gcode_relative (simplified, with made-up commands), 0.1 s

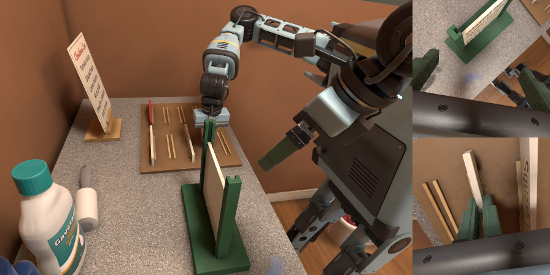R 410 -244 45, -1 0 -100, 100 -1 -1, 7. L 394 166 325, 27 -39 -88, -82 -58 1, 110. Base. Camera 604 456 550, -21 -80 -56, -98 21 7

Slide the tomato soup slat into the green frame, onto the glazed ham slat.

T1 G91 G1 X1.3 Y1.4 Z15.3 A0.0 B0.0 C0.0 S0.0
